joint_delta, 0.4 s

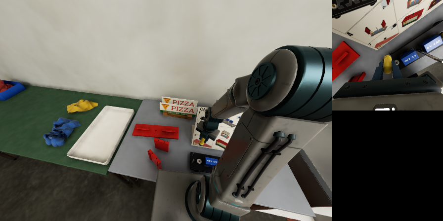R joints 10 10 5 142 -3 28 32, 360 -27 173, -1 -1 -100, -56 -83 1, 22. Torso joints 590. Base. Camera 4 159 782, 68 8 -73, 11 -99 0

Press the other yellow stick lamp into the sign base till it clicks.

R499503500497499501502478 B440499508
